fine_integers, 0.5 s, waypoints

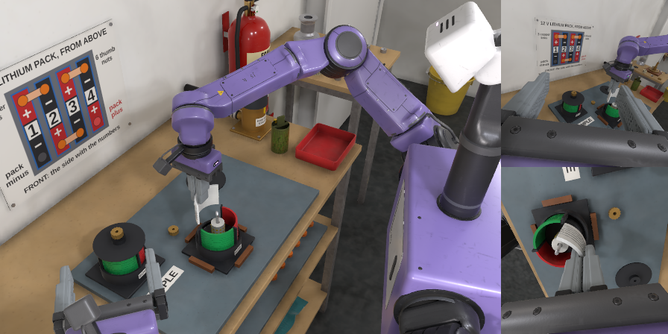R 538 -76 155, 1 0 -100, 96 -27 0, 6. L 508 304 365, 52 -85 -7, -85 -52 0, 94. Base. Camera 234 631 849, 20 -75 -63, -97 -26 0
53793,-7584,15495,25052,18941,95,614,50760,30412,36477,16640,-9388,15559,9400,0,0,0

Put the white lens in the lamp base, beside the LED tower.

53814,-7531,14064,25026,18915,-92,625,50754,30428,36474,16639,-9390,15561,9400,1,0,6
